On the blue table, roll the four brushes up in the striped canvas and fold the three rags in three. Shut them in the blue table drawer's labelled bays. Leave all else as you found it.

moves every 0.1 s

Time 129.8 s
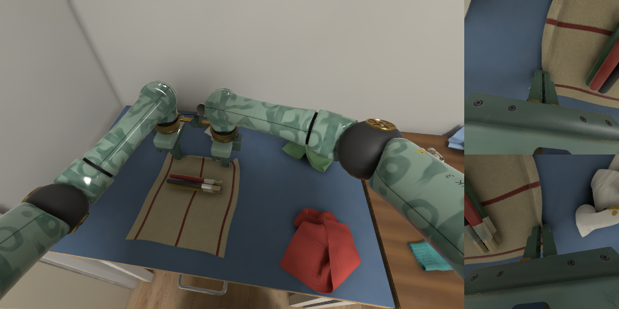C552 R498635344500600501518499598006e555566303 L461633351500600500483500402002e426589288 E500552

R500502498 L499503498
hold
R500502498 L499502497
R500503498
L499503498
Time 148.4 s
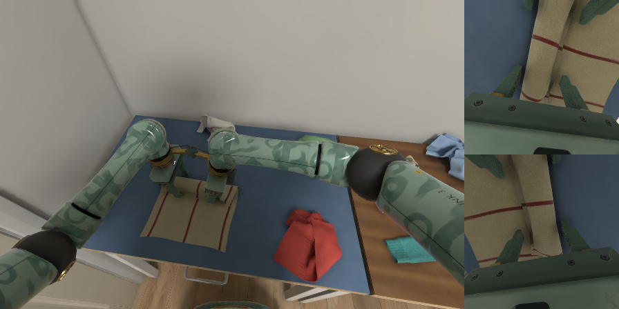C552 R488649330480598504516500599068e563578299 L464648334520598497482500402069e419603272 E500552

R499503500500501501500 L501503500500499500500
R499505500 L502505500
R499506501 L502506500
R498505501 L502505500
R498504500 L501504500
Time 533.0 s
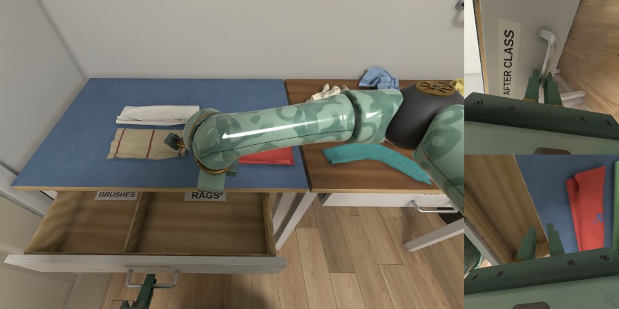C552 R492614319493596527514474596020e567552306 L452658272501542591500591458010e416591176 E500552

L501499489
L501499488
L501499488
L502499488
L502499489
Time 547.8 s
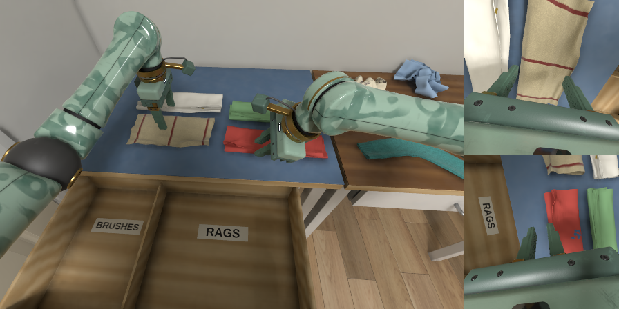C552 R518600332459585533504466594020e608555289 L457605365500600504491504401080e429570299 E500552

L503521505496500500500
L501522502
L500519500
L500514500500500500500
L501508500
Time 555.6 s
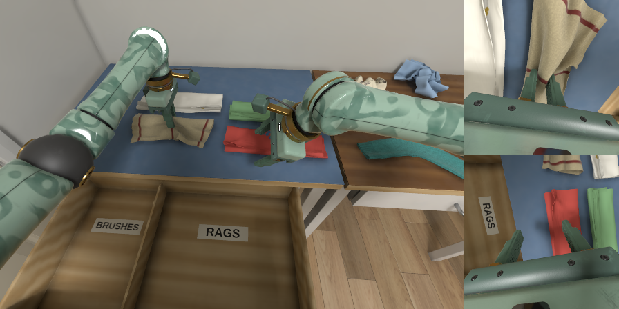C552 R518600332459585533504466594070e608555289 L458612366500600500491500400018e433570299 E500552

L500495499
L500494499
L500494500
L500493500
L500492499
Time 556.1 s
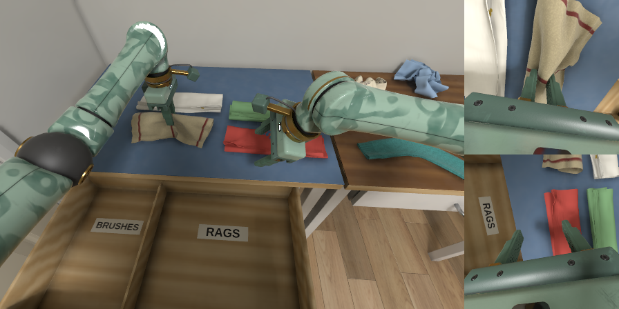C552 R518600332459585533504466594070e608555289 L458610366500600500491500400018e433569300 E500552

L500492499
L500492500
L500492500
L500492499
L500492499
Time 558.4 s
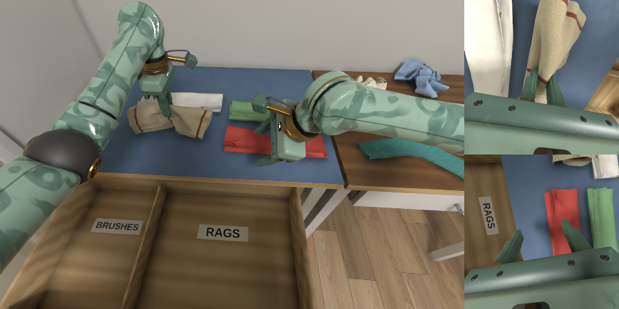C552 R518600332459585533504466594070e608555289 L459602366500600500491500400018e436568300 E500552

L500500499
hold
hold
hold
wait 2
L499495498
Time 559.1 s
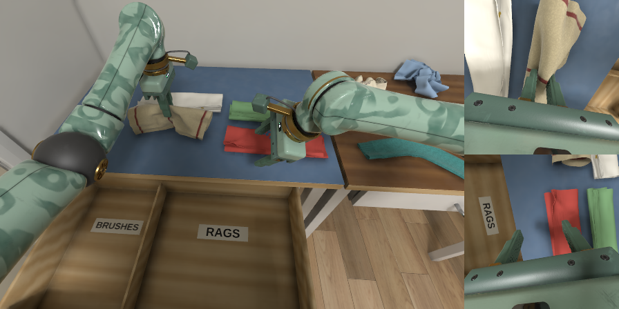C552 R518600332459585533504466594070e608555289 L459602366500600500491500400018e439569300 E500552

L497490496500498500500
L496485494501497500500e489497500
L495482493501497500500e481493501
L493483491500496500500e476490501
L492486491499495499500e474490501
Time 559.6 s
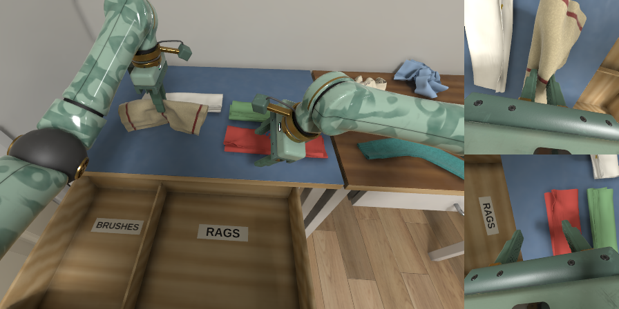C552 R518600332459585533504466594070e608555289 L456595363499600501497501400018e431568300 E500552

L491489490499493499500e472489499
L489491489499490499500e470489497
L487493488500489500500e470489495
L486496487500489500500e470491494
L486497487499490500500e472491493
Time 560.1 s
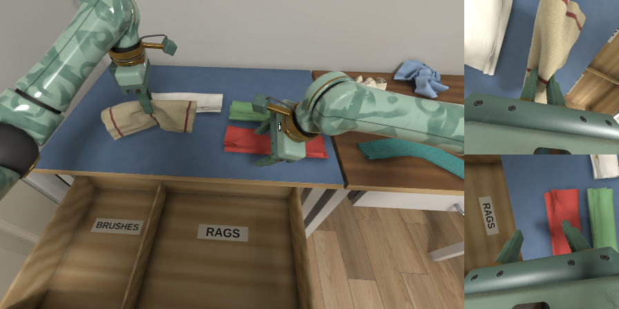C552 R518600332459585533504466594070e608555289 L449591357500600501515501401018e416562298 E500552

L486498488499490499500e474490492
L486498488500489499500e476490492
L487498488500490500500e479493491
L489499490500492500500
L493499494500494500500
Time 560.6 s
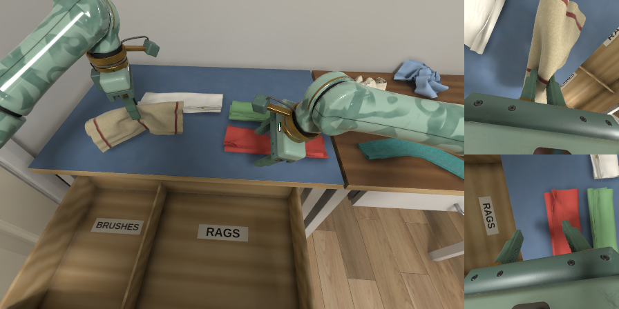C552 R518600332459585533504466594070e608555289 L443591352500600501532501405018e404559294 E500552

L496499496
hold
hold
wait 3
L500498500
hold
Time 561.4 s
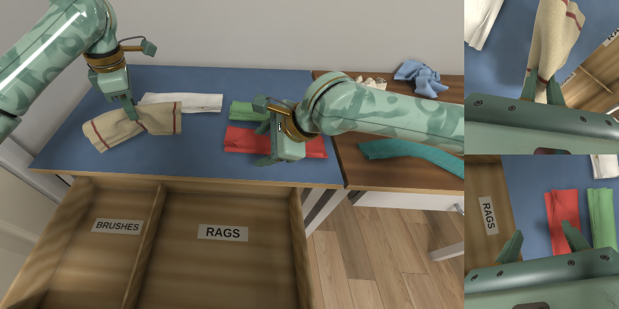C552 R518600332459585533504466594070e608555289 L442591351500600500533500406018e403558293 E500552

L500499500
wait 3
B500499500
B500498500
B499496500
B499495500
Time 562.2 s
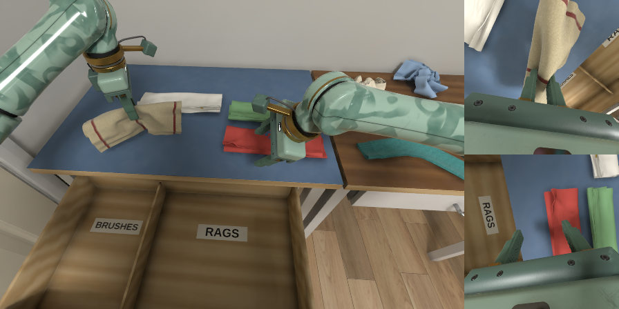C552 R518600332459585533504466594070e608555289 L442591351500600500533500406018e403558293 E500552

B499494500
B499492500
B499491500
B499490500
B499490500
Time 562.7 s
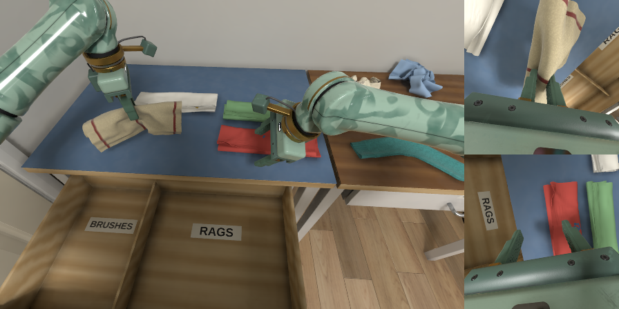C552 R518600332459585533504466594070e608555289 L442591351500600500533500406018e403558294 E500552

B499490500
B499490500
B499490500
B499490500
B499491500
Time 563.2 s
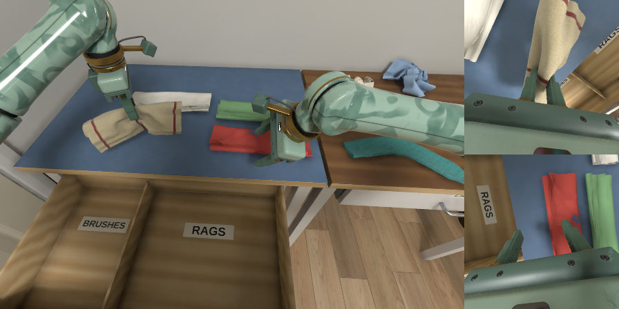C552 R518600332459585533504466594070e608555289 L442591351500600500533500406018e403558293 E500552

B499492500
B499493500
B499494500
B499496500
B500497500
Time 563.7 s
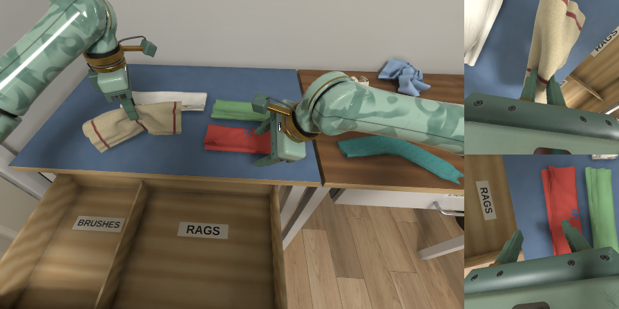C552 R518600332459585533504466594070e608555289 L442591351500600500533500406018e403558294 E500552

hold
hold
B499498500
B499496500
B499494500
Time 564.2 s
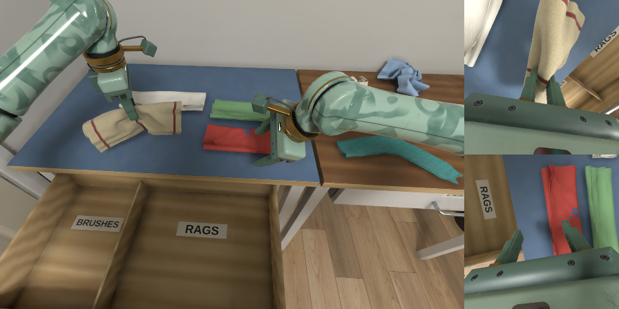C552 R518600332459585533504466594070e608555289 L442591351500600500533500406018e403558294 E500552

B499492500
B499491500
B499491500
B499490500
B499490500
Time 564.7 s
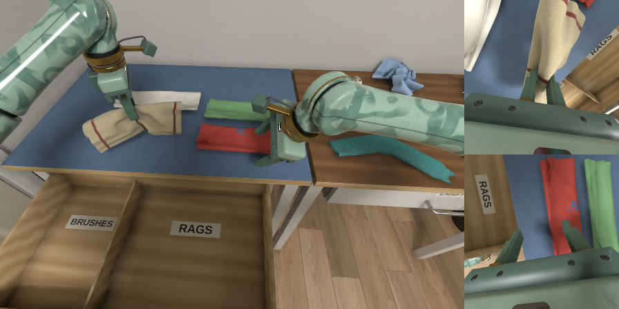C552 R518600332459585533504466594070e608555289 L442591351500600500533500406018e403558293 E500552

B499490500
B499491500
B499492500
B499493500
B499495500
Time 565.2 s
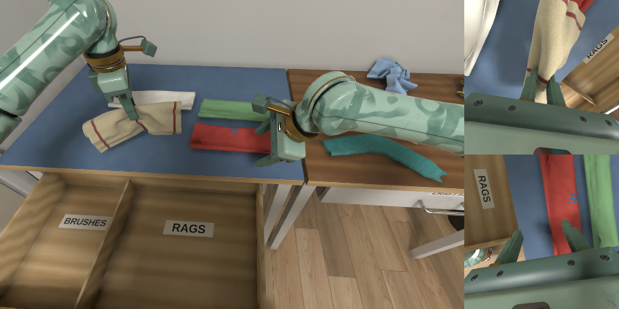C552 R518600332459585533504466594070e608555289 L442591351500600500533500406018e403558294 E500552

B500497500
hold
hold
hold
hold
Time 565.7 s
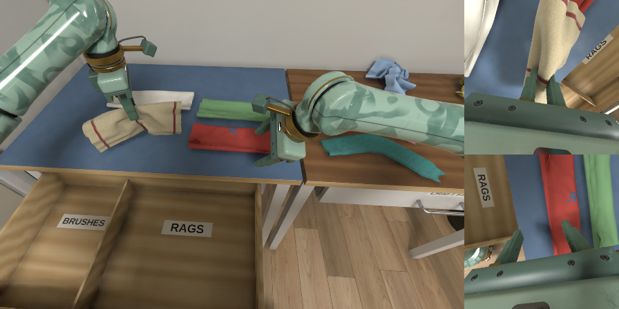C552 R518600332459585533504466594070e608555289 L442591351500600500533500406018e403558294 E500552

hold
L497499496500498500500
L493499491500495500500
L488500486500492500500
L484500483500490500500
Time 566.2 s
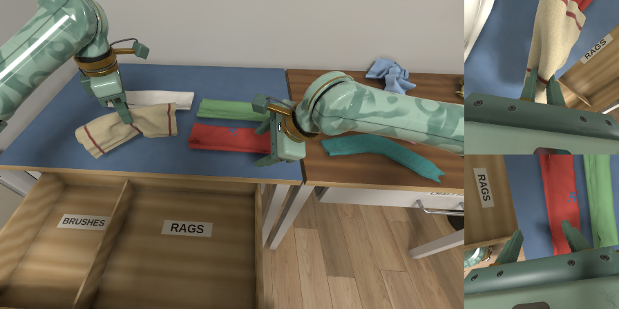C552 R518600332459585533504466594070e608555289 L438591347500600501541501409018e399558291 E500552

L483500482500489500500
L484500482499489500500
L484499482499489500500
L484499482500489500500
L483499481500489500500
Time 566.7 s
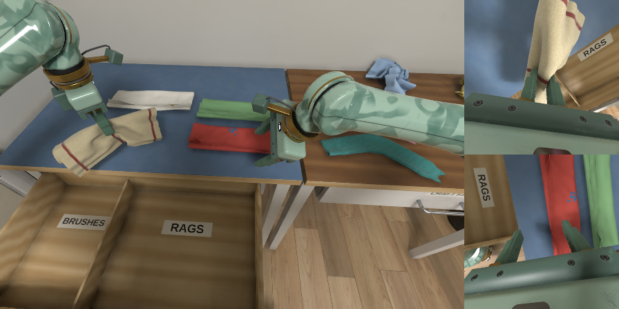C552 R518600332459585533504466594070e608555289 L429592338500600501559501419018e387556282 E500552

L483500481499489500500
L484500482499489500500
L484500482500489500500
L483500482500489500500
L483500482500489500500e486498481
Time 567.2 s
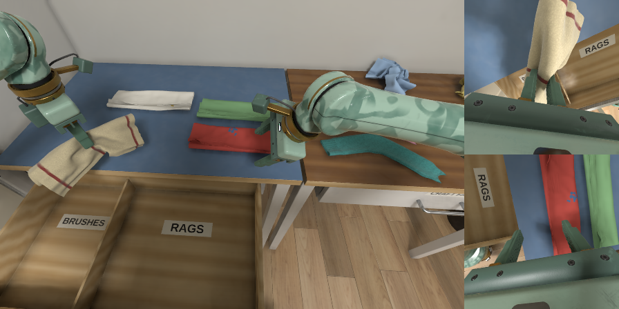C552 R518600332459585533504466594070e608555289 L420592328500600501574500433018e378554272 E500552

L484500482499489500500e487498481
L484500482499489500500
L483500483500489500500
L483501483500489500500
L483502483500490500500
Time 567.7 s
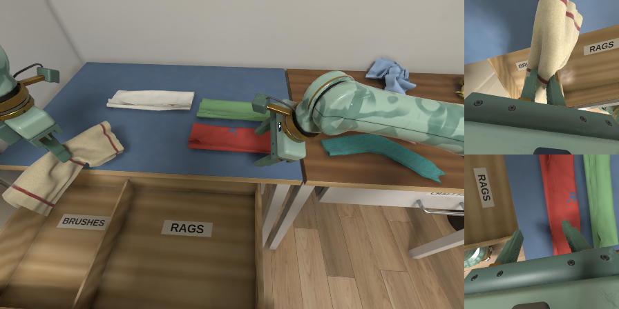C552 R518600332459585533504466594070e608555289 L411593319500600500586500450018e371551261 E500552

L482502484500491500500
L481502485500491500500
L481503485499491500500
L482503485499491500500
L481503485500491500500
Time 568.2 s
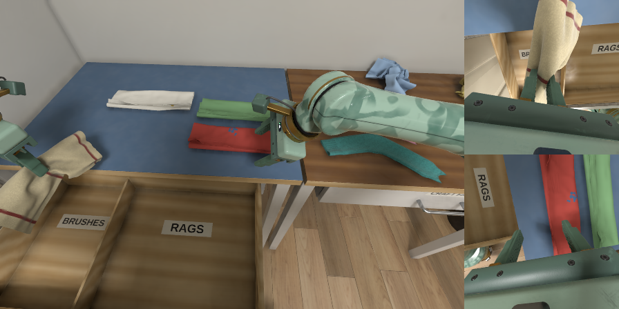C552 R518600332459585533504466594070e608555289 L401595311500600500594500465018e366547249 E500552

L481504485500491500500
L481505485500492500500
L481506486500492500500
L481507487500491500500
L483509488500491501500
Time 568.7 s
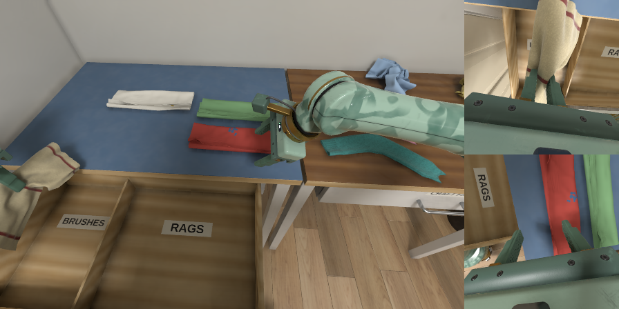C552 R518600332459585533504466594070e608555289 L391599304500600500598500481018e363541238 E500552

L485510489500492501500
L488512490500494500500
L490514492500495500500
L492517494500497500500
L494518496500497500500
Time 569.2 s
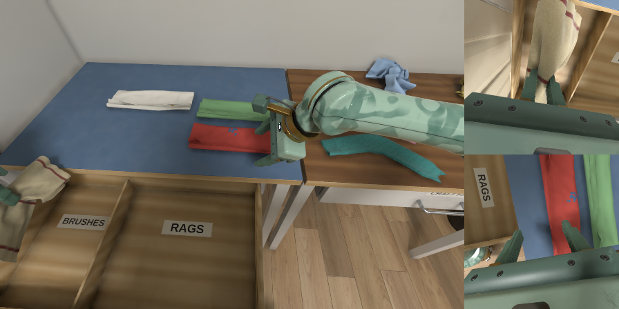C552 R518600332459585533504466594070e608555289 L385607300500600500599500490018e363537232 E500552

L495520496500497500500
L496521497
L496517498501498500500
L497512498
L499506498500499500500
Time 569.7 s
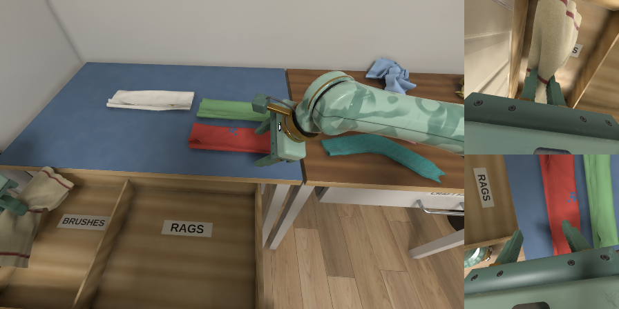C552 R518600332459585533504466594070e608555289 L383616299500600500600500493018e363538232 E500552

hold
hold
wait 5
E501500
E515502
E544505
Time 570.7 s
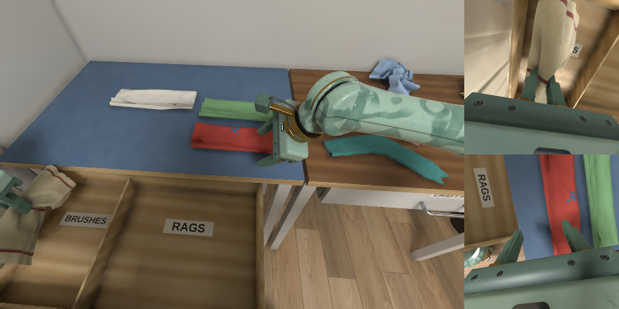C552 R519600332459585533506466594070e609555288 L384616300500600500600500492018e363538234 E501552

E578508
E605510
E617511
E610511
E586509
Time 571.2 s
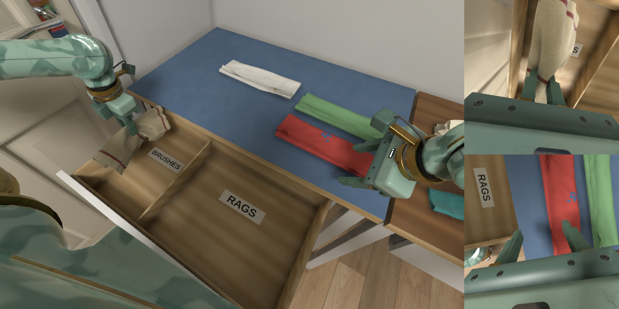C555 R569599308483585550554466577070e622554223 L438615353500600500581500441018e385537308 E533555

hold
hold
hold
hold
hold
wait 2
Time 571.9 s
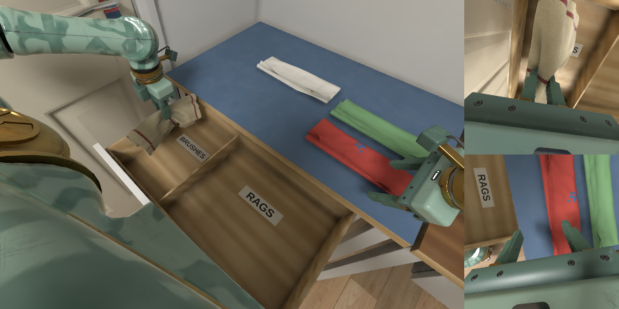C556 R578598299489585551563466569070e620554209 L453615360500600500573500431018e395537322 E540556

L499502500502500502500
L499504501504500503500
L499507502506500506500
L498510502507500508500
L497511502508500508500
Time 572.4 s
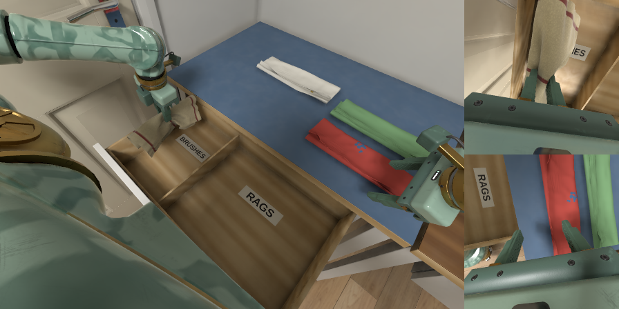C556 R578598299489585551563466569070e620554209 L453618361492599507572511432018e397539323 E540556

L497511502508500508500
L497511502508500508500
L497511502508500508500
L498511502508500508500
L498511502508500508500
